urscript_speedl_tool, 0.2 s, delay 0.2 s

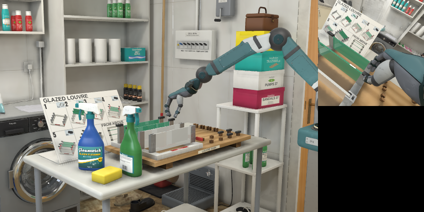R 63 347 1818, -22 96 -18, -76 -6 64, 24, tips 15 27 124, 21 66 125, 4 67 126. Base. Camera 520, 0 17 99, 100 -1 0

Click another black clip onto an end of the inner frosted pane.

speedl(in_tool([-0.035, -0.186, -0.020, -0.01, 0.08, 0.04]), a=5)
rq_move(191)
set_thumb([0.000, 0.000, 0.000])
set_index([0.000, 0.000, 0.000])
set_middle([0.000, 0.000, 0.000])
set_base([0.000, 0.000, 0.00])
